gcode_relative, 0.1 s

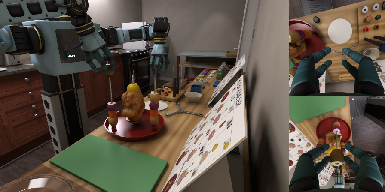R 365 -69 1081, 5 36 -93, -99 13 -1, 36, tips 18 -26 131, 19 26 132, -19 25 132, -19 -25 132. L 397 267 1021, 0 0 -100, 7 100 0, 27, tips 18 21 131, 19 -22 131, -19 -21 131, -19 21 131. Base. Camera 856 -477 1197, -57 75 -34, 80 60 -2

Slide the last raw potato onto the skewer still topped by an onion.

T1 G91 G1 X0.1 Y-0.6 Z-4.0 A0.3 B0.1 C0.0 S35.5
T2 G91 G1 X0.0 Y0.0 Z0.0 A0.0 B0.0 C0.0 S26.4
